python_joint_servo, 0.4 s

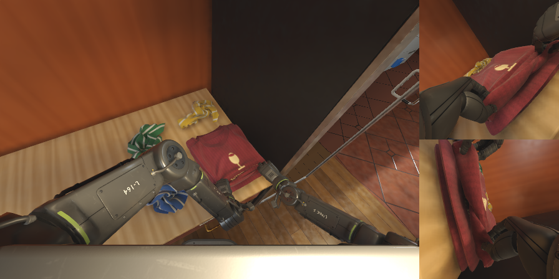R joints 5 44 -52 80 -96 -16 104, 457 -247 848, 61 -15 -78, 60 74 32, 0, tips 17 39 102, 18 53 107, 4 49 106, -10 42 103, -23 43 92. L joints 58 -16 -146 75 21 -81 158, 370 -71 848, 25 -10 -96, -94 -25 -22, 2, tips 15 -36 102, 19 -51 106, 5 -49 105, -10 -44 102, -24 -43 92. Torso joints 933. Base. Head 0 56. Camera 124 -2 1591, 56 0 -83, 0 -100 0
right.servo_j([0.084, 0.762, -0.908, 1.396, -1.678, -0.284, 1.824])
right.gripper.move(0.000)
right.move_thumb(0.017, 0.039, 0.102)
right.move_index(0.018, 0.053, 0.107)
right.move_middle(0.004, 0.049, 0.106)
right.move_ring(-0.010, 0.042, 0.103)
right.move_little(-0.023, 0.043, 0.092)
left.servo_j([1.009, -0.282, -2.555, 1.311, 0.369, -1.412, 2.752])
left.gripper.move(0.002)
left.move_thumb(0.015, -0.036, 0.102)
left.move_index(0.019, -0.051, 0.106)
left.move_middle(0.005, -0.049, 0.105)
left.move_ring(-0.010, -0.044, 0.102)
left.move_little(-0.024, -0.043, 0.092)
torso.move(0.933)
base.move(0.000, 0.000, 0.000)
head.move(0.000, 0.980)

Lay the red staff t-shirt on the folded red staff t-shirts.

right.servo_j([0.083, 0.762, -0.907, 1.395, -1.675, -0.282, 1.820])
right.gripper.move(0.010)
right.move_thumb(0.012, 0.026, 0.104)
right.move_index(0.017, 0.051, 0.105)
right.move_middle(0.003, 0.051, 0.105)
right.move_ring(-0.010, 0.051, 0.103)
right.move_little(-0.023, 0.052, 0.092)
left.servo_j([1.009, -0.281, -2.555, 1.312, 0.368, -1.411, 2.754])
left.gripper.move(0.010)
left.move_thumb(0.012, -0.027, 0.104)
left.move_index(0.018, -0.050, 0.105)
left.move_middle(0.003, -0.050, 0.105)
left.move_ring(-0.010, -0.052, 0.102)
left.move_little(-0.024, -0.052, 0.092)
head.move(-0.003, 0.980)
